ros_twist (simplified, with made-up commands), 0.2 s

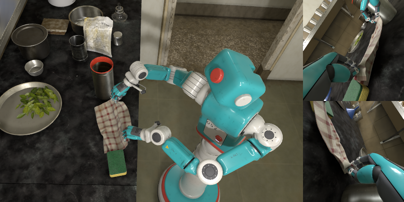R 229 -395 77, 16 -13 -98, 98 -12 18, 0, tips 10 32 79, 13 41 83, 2 38 81, -8 34 80, -19 36 72. L 312 -241 77, 17 -35 -92, -39 83 -39, 0, tips 10 -30 80, 11 -37 82, 3 -36 82, -9 -32 80, -18 -34 72. Camera 657 142 1004, -46 -38 -80, -70 71 7

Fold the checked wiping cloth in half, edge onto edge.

right_twist: {linear: {x: 0.043, y: -0.040, z: 0.152}, angular: {x: -0.17, y: -0.25, z: -0.29}}
right_gripper: {position: 0.000}
right_thumb: {thumb_x: 0.000, thumb_y: 0.000, thumb_z: 0.000}
right_index: {index_x: 0.000, index_y: 0.000, index_z: 0.000}
right_middle: {middle_x: 0.000, middle_y: 0.000, middle_z: 0.000}
right_ring: {ring_x: 0.000, ring_y: 0.000, ring_z: 0.000}
right_little: {little_x: 0.000, little_y: 0.000, little_z: 0.000}
left_twist: {linear: {x: 0.048, y: -0.037, z: 0.151}, angular: {x: -0.49, y: -0.23, z: 0.07}}
left_gripper: {position: 0.000}
left_thumb: {thumb_x: 0.000, thumb_y: 0.000, thumb_z: 0.000}
left_index: {index_x: 0.000, index_y: 0.000, index_z: 0.000}
left_middle: {middle_x: 0.000, middle_y: 0.000, middle_z: 0.000}
left_ring: {ring_x: 0.000, ring_y: 0.000, ring_z: 0.000}
left_little: {little_x: 0.000, little_y: 0.000, little_z: 0.000}
